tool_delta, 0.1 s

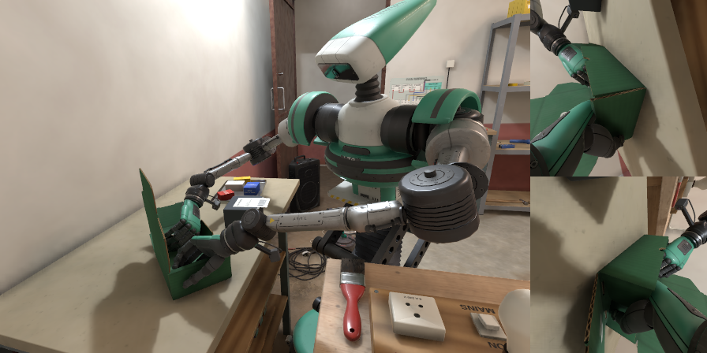R -301 435 734, -73 58 -36, 55 20 -81, 0, tips 17 43 122, 16 56 125, 3 50 125, -12 47 120, -28 49 109. L -202 423 549, -65 61 -46, 52 -8 -85, 4, tips 12 -42 123, 21 -62 124, 5 -61 124, -13 -61 121, -27 -64 109. Base. Camera 456, -2 31 95, 100 6 0

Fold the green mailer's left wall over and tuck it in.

R505502504500500500500t504533480i503476489m502489493r500499499l500500500 L506498504501498501496t506471485i500511496m500509496r500502499l500500500 B500500500
